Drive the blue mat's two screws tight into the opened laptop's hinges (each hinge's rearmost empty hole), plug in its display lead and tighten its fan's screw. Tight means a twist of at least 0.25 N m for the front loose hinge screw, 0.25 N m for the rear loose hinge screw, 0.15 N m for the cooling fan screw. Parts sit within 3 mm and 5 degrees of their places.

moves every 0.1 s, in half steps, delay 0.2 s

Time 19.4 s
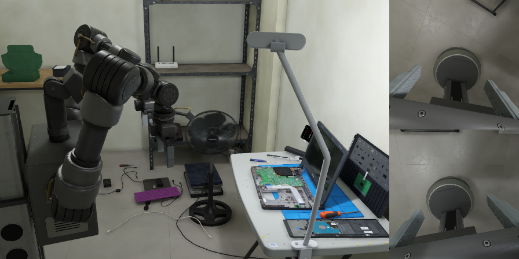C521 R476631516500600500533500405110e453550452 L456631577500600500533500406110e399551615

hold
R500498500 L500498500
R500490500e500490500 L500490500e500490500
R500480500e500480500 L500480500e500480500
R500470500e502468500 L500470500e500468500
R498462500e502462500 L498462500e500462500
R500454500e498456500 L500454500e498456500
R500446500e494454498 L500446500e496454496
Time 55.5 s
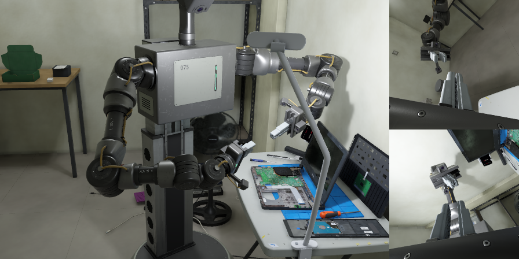C521 R548625531567489574477591534014e436633490 L565624547421527446502590543001e644585642

R504500506 L456494475489482525500
R504498506 L463494478491484521500
R504498506 L467496478493490512500
R504498506 L471500478
L475502480498498500500
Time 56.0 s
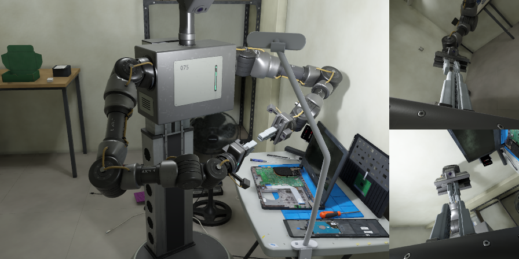C521 R550625532567489574477591534014e437633490 L555623541426507434477591535001e642597636

R502500502 L483502485
hold
hold
R500500502
L500500500
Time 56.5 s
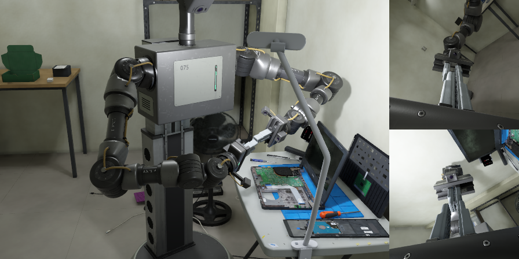C521 R550625533567489574477591534014e438633490 L551623538426506433477591534001e641600631

hold
B500500503
B500500511
B500500524
R502500502 B500500537
B500500549
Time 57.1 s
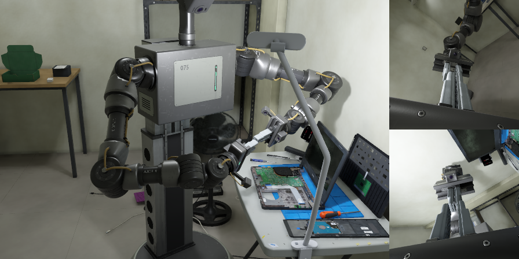C521 R551625534566489575476591534014e442634489 L552623539427506432476591533001e641600635

B500500558
R502498502 L502500502 B500500567
B500500575
B500500579
R500500502 B500500581
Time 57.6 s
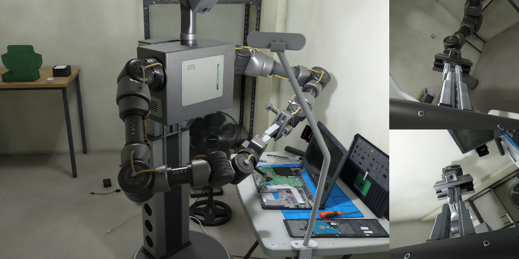C521 R566624548550489586470591529014e470634483 L566623553442506419470591528001e633600668

B500500583
B500500581
B500500577
B500500571
B500500563
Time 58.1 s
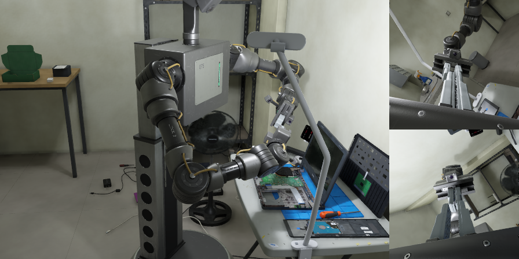C521 R582624574523489597463591519014e508634484 L580623579468506406464591518001e612600707

B500500554
B500500543
B500500531
R498500496 B500500519
hold
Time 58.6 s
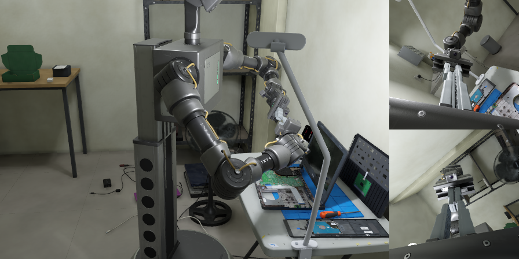C521 R588624594504489599460591511014e531634490 L585623598487506401461591511001e593600729

R500500496 L498500496
hold
hold
hold
R498500508
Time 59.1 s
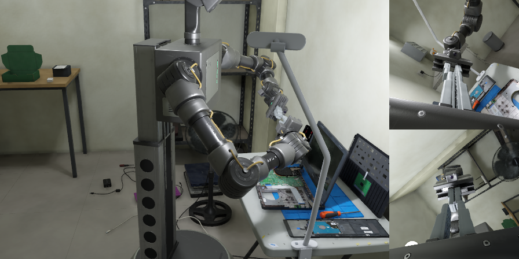C521 R588625596501489599460591510014e532634490 L585623600489506401461591510001e592600730

R497498514
R497498516
R501498514
R501500514
R501498512
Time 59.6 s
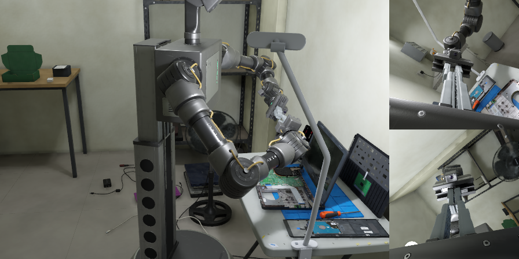C521 R588624598501489599460591510014e533634492 L585623600489506401461591510001e592600729

hold
hold
R500500500500500500494
hold
hold
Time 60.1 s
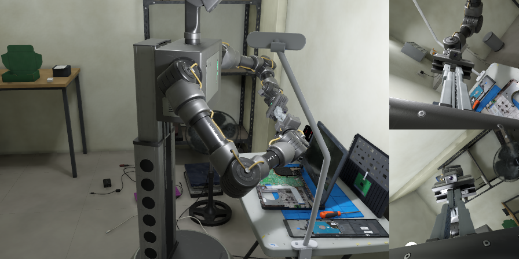C521 R588624600502489599460591510014e534635493 L585623600489506401461591510001e592600730

R500500500500500500497
hold
hold
hold
hold
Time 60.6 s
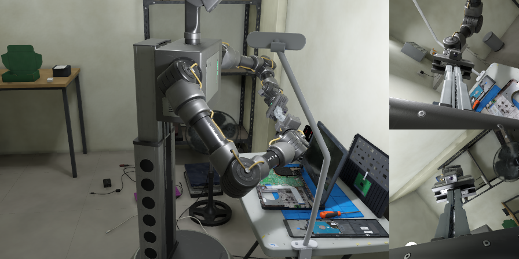C521 R588624600502489599460591510004e534635493 L585623600489506401461591510001e592600730

hold
L500500500500500500512
hold
hold
hold
hold
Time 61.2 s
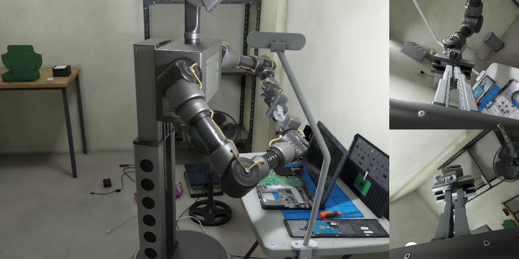C521 R588624600502489599460591510004e534635493 L586623600489506401461591510013e592600730

hold
R500500492 L501498510
R501506482496500498500 L501498520
R505524478486500493500 L506498536
R511542477475500489500 L513498547502502500500
R515552477467500486500 L530502558510508499500
R517554477463500486500 L550506561518514499500
